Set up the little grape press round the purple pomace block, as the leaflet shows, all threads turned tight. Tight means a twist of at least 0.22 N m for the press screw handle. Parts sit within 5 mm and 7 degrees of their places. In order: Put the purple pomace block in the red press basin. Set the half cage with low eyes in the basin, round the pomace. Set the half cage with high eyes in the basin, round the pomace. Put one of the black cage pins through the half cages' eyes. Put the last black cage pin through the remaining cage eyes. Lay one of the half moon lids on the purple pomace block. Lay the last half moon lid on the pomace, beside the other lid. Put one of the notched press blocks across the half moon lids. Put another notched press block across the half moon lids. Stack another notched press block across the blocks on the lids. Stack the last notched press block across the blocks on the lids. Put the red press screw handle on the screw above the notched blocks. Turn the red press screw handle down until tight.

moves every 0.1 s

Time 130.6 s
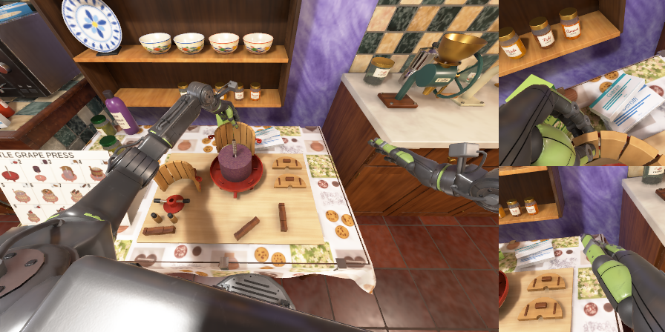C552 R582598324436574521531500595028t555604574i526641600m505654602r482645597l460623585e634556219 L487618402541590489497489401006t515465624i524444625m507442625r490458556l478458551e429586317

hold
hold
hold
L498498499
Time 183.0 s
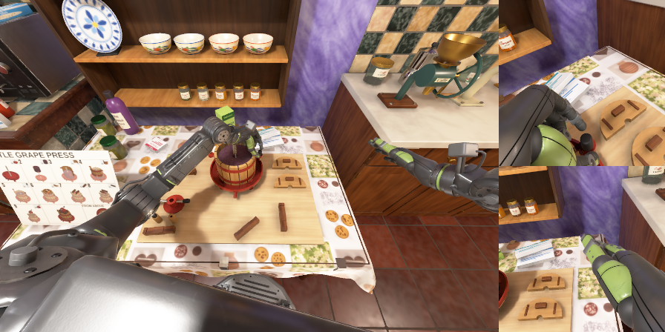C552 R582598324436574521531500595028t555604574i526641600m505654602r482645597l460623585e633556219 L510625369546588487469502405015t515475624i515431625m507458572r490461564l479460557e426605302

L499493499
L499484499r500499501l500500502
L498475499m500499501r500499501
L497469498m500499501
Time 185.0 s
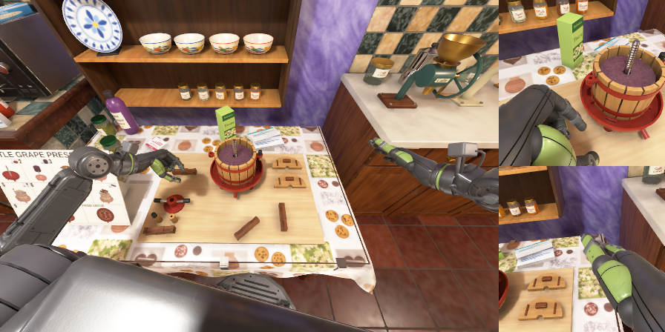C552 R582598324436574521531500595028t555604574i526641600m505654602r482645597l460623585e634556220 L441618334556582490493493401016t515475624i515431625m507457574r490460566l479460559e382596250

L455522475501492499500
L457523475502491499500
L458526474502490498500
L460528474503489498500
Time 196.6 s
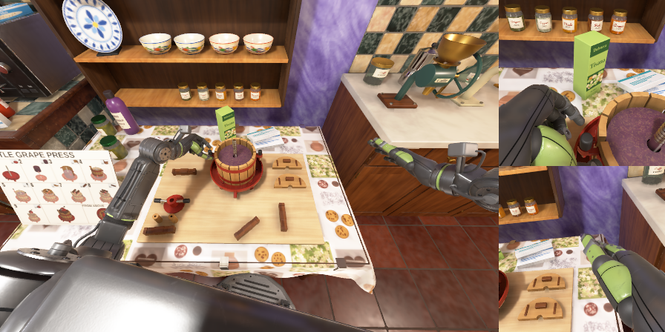C552 R582598324436574521531500595028t555604574i526641600m505654602r482645597l460623585e634556219 L461626369561578513522499403030t515484624i515422625m506456574r490460566l479461560e409616273

L499486499
L499479500500502501500
L498476503500505503500
L498477507500510506500
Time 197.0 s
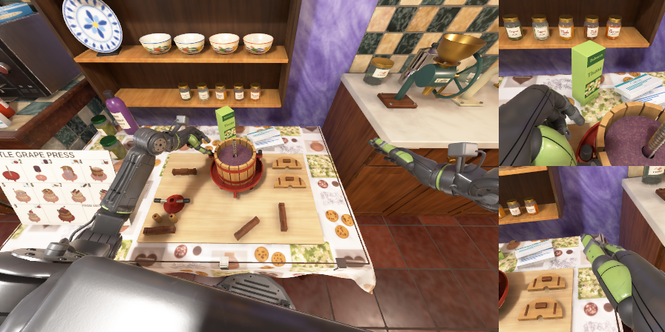C552 R582598324436574521531500595028t555604574i526641600m505654602r482645597l460623585e634556219 L460618371559580510517500402030t515484624i515422625m506456574r490459566l479461560e408613277

L497483511500516509500
L495489514500520511500
L494493515501522513500
L495495515503522513500
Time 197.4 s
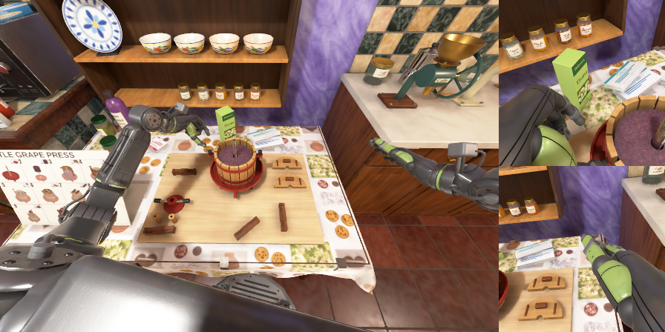C552 R582598324436574521531500595028t555604574i526641600m505654602r482645597l460623585e634556219 L458614376544589495487501401030t515484624i515422625m506456574r490459566l479461560e405603289

L496496514505521513500
L497497513505521513500
L497497513506521512500
L497497513507521512500
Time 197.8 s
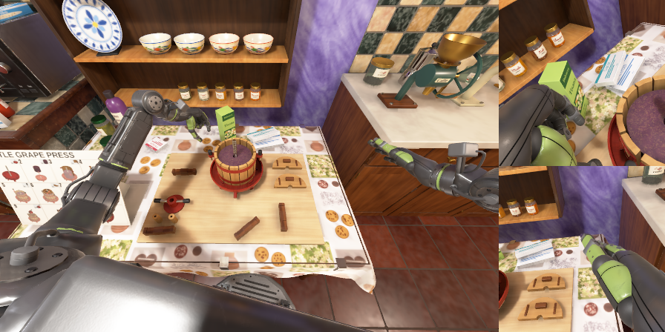C552 R582598324436574521531500595028t555604574i526641600m505654602r482645597l460623585e634556219 L456614382525596491456503410030t515484624i515422625m506456574r490459566l479461560e406596299

L497498512508521512500
L498498512509521512500
L498498512510521511500
L497498512511521511500
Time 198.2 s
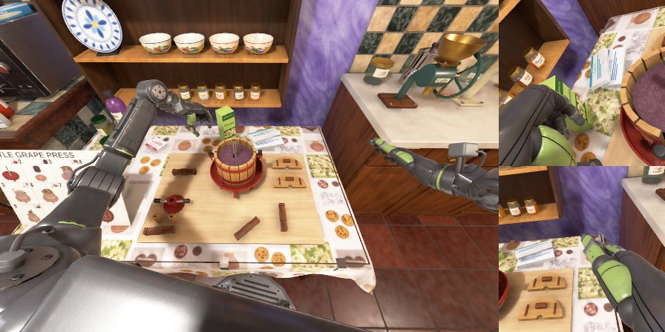C552 R582598324436574521531500595028t555604574i526641600m505654602r482645597l460623585e634556219 L454613388506600499430504429030t515484624i515422625m506456574r490459566l479461560e410590306

L497498511511521510500
L497499511512521509500
L497499511512521509500
L497499511512521508500
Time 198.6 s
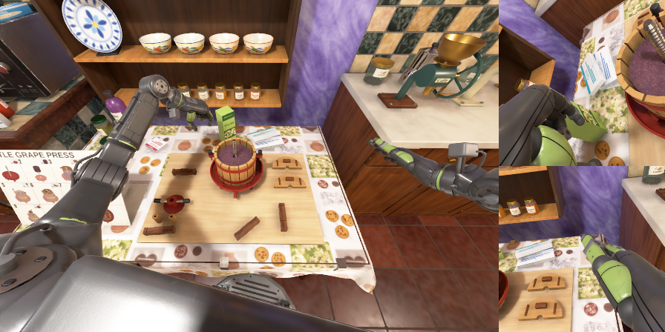C552 R582598324436574521531500595028t555604574i526641600m505654602r482645597l460623585e634556219 L453613394495599516411502455030t515484624i515422625m506456574r490459566l479461560e412587309

L496500512512520507500
L496500511511518506500
L498500508509514504500
L499500505506510502500
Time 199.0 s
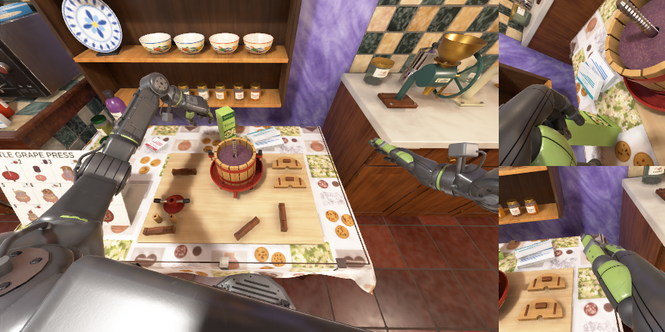C552 R582598324436574521531500595028t555604574i526641600m505654602r482645597l460623585e634556219 L452614399493595532402500478030t515484624i515422625m506456574r490459566l479461560e414585312

hold
L499499499501501500500
hold
L499499499
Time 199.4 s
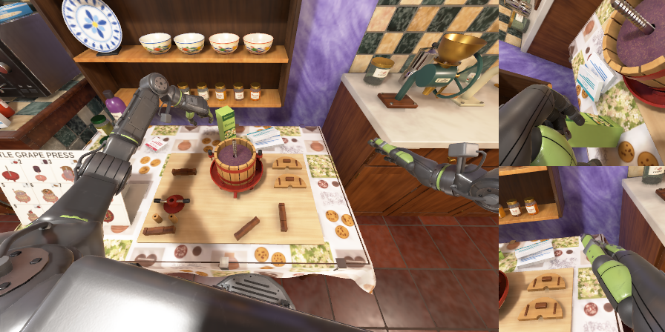C552 R582598324436574521531500595028t555604574i526641600m505654602r482645597l460623585e634556219 L452614400494594533402500481030t515484624i515422625m506456574r490459566l479461560e415585312

B500498499
B500491495
B499480490
B499468483
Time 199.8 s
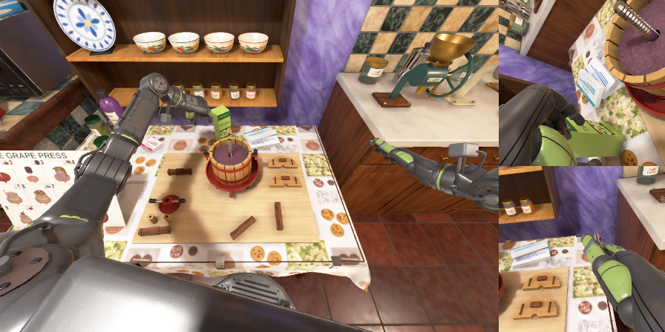C552 R583598324437575521531500595028t555604574i526641600m505654602r482645597l460623585e635556219 L453614399495594533402501481030t515484624i515422625m506456574r490459566l479461560e415585311

B498458478
B498450474
B497445471
B497442469
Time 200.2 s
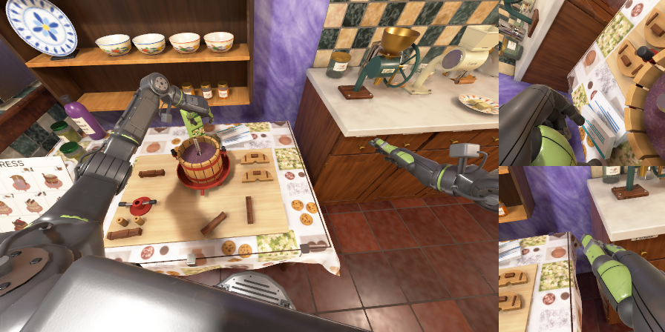C552 R582598324436574521531500595028t555604574i526641600m505654602r482645597l460623585e631556221 L452614399494594533402500481030t515484624i515422625m506456574r490459566l479461560e411585311

B497443470
B497445471
B497450473
B498457477
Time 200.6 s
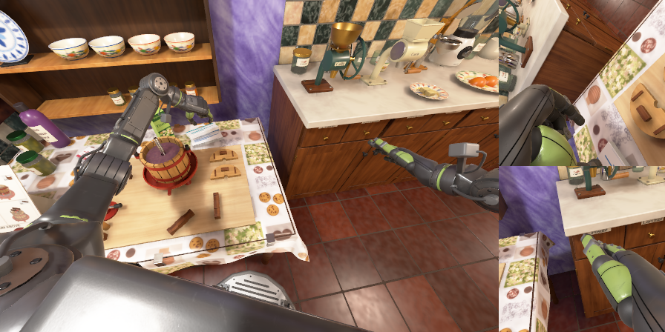C552 R582598324436574521531500595028t555604574i526641600m505654602r482645597l460623585e630556221 L451614400494594533402500481030t515484624i515422625m506456574r490459566l479461560e410585312

B499467483
B499478488
B500489494
hold
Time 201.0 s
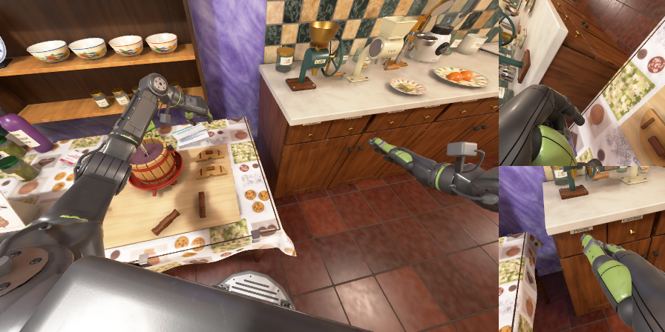C552 R581598324436574521531500595028t555604574i526641600m505654602r482645597l460623585e632556220 L451614400494594533402500481030t515484624i515422625m506456574r490459566l479461560e413585312

hold
hold
hold
hold
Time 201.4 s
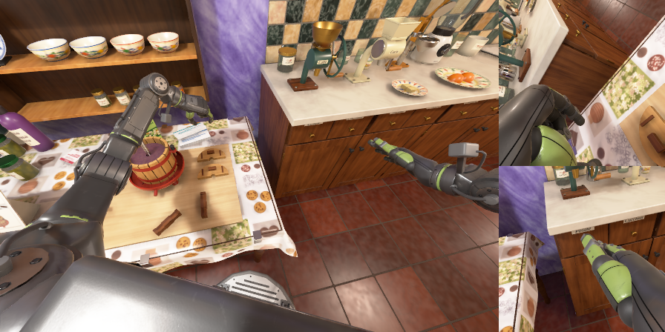C552 R582598324436574521531500595028t555604574i526641600m505654602r482645597l460623585e634556219 L452614400494594533402501481030t515484624i515422625m506456574r490459566l479461560e415585312

hold
hold
hold
L499511500
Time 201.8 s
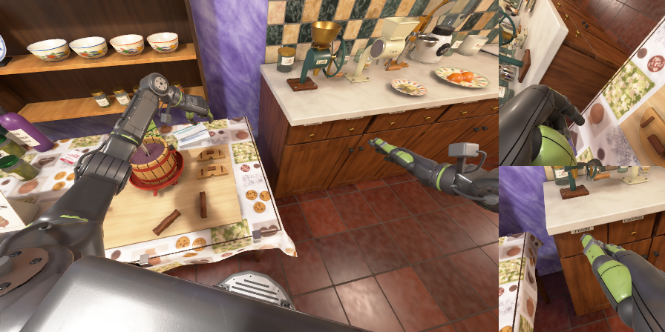C552 R582598324436574521531500595028t555604574i526641600m505654602r482645597l460623585e634556219 L452614400494594533402500481030t515484624i515422625m506456574r490459566l479461560e415585312

L500524501
L501539501
L501547501
L500553500
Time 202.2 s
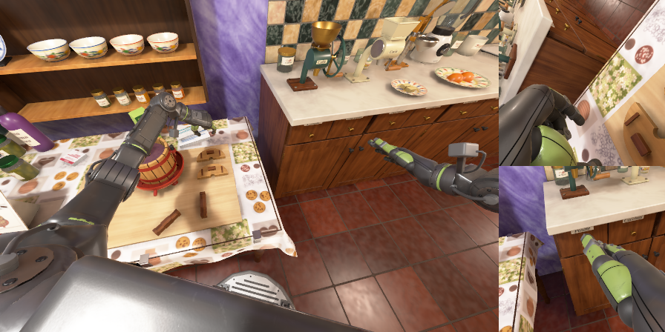C552 R582598324436574521531500595028t555604574i526641600m505654602r482645597l460623585e634556219 L452632400494594533402500481030t515484624i515422625m506456574r490459566l479461560e418590310

L499551499
L500541498
L500527499501500501500
L500512500
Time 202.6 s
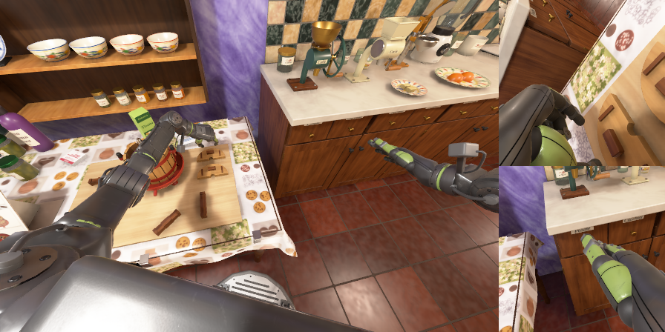C552 R582598324436574521531500595028t555604574i526641600m505654602r482645597l460623585e634556219 L452648400493594533402500481030t515484624i515422625m506456574r490459566l479461560e422594309

L500503499
hold
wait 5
L498505497
L497512496500499499500
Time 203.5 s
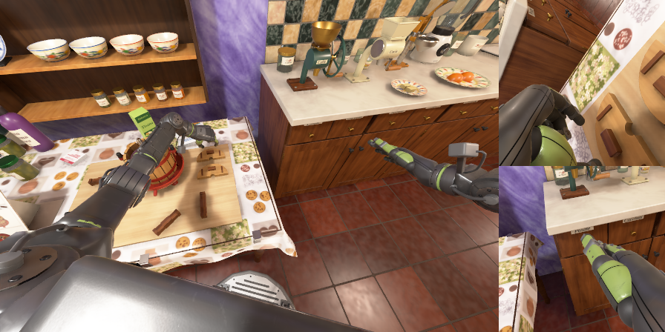C552 R582598324436574521531500595028t555604574i526641600m505654602r482645597l460623585e634556219 L452649400493594534402500481030t515484624i515422625m506456574r490459566l479461560e423595309

L498517497
L499517498
L500513499501500500500
L500510499
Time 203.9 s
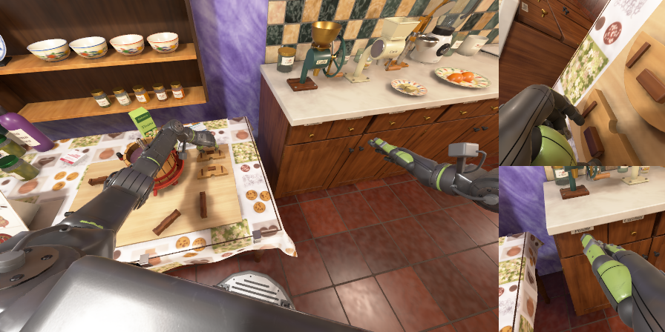C552 R582598324436574521531500595028t555604574i526641600m505654602r482645597l460623585e634556219 L452657400494594534402501480030t515484624i515422625m506456574r490459566l479461560e425597309

hold
L499500499
hold
hold
Lt500495501i500505500
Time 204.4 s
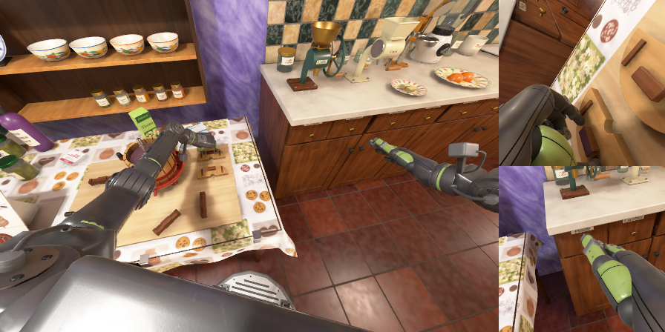C552 R582598324436574521531500595028t555604574i526641600m505654602r482645597l460623585e634556219 L452658400494594534402501480030t515484624i515422625m506456574r490459566l479461560e426597309

hold
Li500505500
Lt500495500i500505500
Lt500495500i500505500
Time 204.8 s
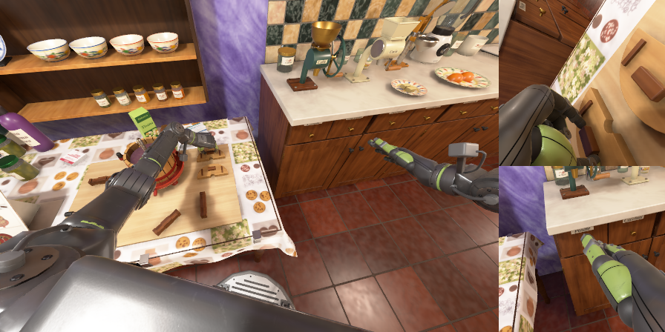C552 R582598324436574521531500595028t555604574i526641600m505654602r482645597l460623585e634556219 L452658399494594534402501480022t515479625i515428626m506456574r490459566l479461560e426597309

Lt500494500i500506500
Lt500496499i500504499
Lt500489497i501512497m500500498r500500498l500500498
Lt501481495i502519495m500500497r500500497l501500497
L500499499t502479494i503520494m500500497
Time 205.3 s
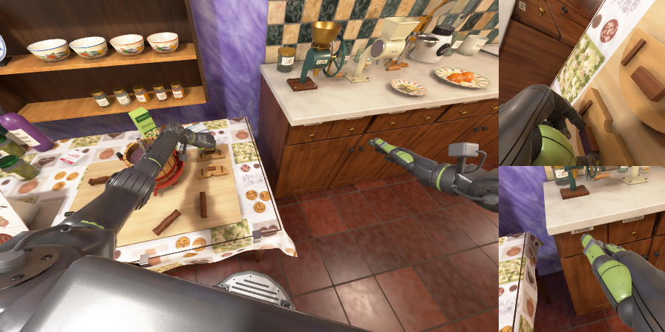C552 R582598324436574521531500595028t555604574i526641600m505654602r482645597l460623585e634556219 L452658399494594534402501480018t515476625i515430625m506456572r490459564l479461558e425597309

L500497499t502479494i503521494m500500497r500500497l501499497
L500489499m500500497r500500497
L499478499t501479494m500500497l500500498
L497466498m500500497r500500497l500500498
